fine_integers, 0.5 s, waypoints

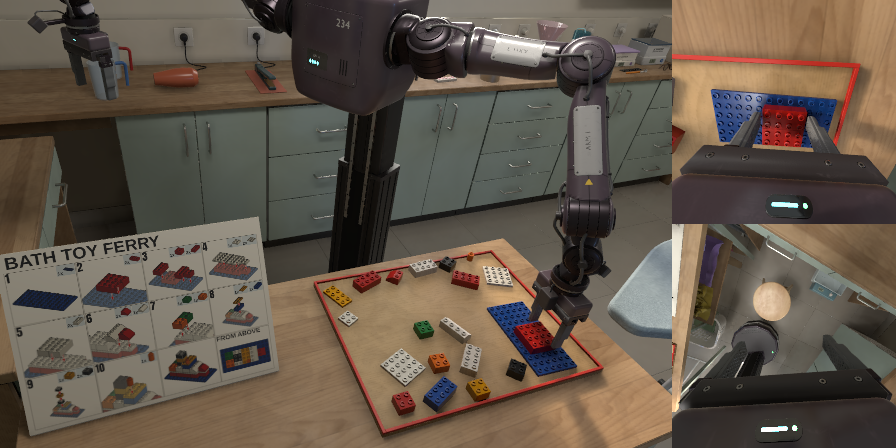R 512 -369 362, 0 0 -100, 0 -100 0, 110. L 184 658 47, 0 0 -100, 58 81 0, 66. Base. Camera 1053 685 779, -68 -46 -57, -60 79 8
51201,-36910,36203,-31400,9,20,11000,18362,65827,4715,-9585,-29904,-43,6579,0,0,0

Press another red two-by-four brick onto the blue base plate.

51273,-36780,36180,-31394,-1,19,11000,18551,65545,5937,-9472,-29941,18,6579,4,1,-2
